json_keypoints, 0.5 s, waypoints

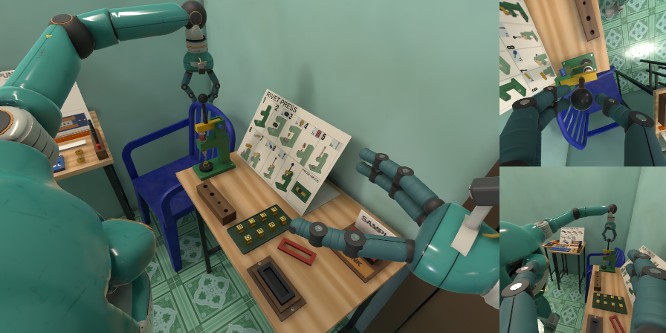R 400 -148 453, -22 97 -7, 97 23 3, 126, tips 0 -75 146, 12 74 147, -12 74 147. L 483 484 313, 0 3 -100, -95 32 1, 36, tips 0 27 146, 12 -26 146, -12 -26 146. Base. Camera 191 -274 670, 41 65 -63, 85 -53 0
{"right": {"points": [426.8, -264.2, 461.6, 328.8, -164.1, 450.9, 471.0, -131.0, 455.8], "thumb": [0.0, -74.9, 145.6], "index": [11.5, 73.6, 146.7], "middle": [-11.5, 73.6, 146.7]}, "left": {"points": [483.0, 480.3, 433.4, 456.7, 492.6, 313.6, 509.8, 474.5, 313.2], "thumb": [0.0, 27.2, 145.7], "index": [11.5, -25.9, 146.5], "middle": [-11.5, -26.0, 146.3]}, "base": [0.0, 0.0, 0.000]}

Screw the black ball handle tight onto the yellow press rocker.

{"right": {"points": [426.8, -264.3, 461.5, 328.9, -164.2, 450.9, 471.1, -131.1, 455.6]}, "left": {"points": [486.5, 478.5, 432.9, 463.8, 461.8, 312.8, 504.7, 500.7, 313.0], "thumb": [0.0, 27.5, 145.7], "index": [11.5, -26.1, 146.4], "middle": [-11.5, -26.0, 146.2]}}
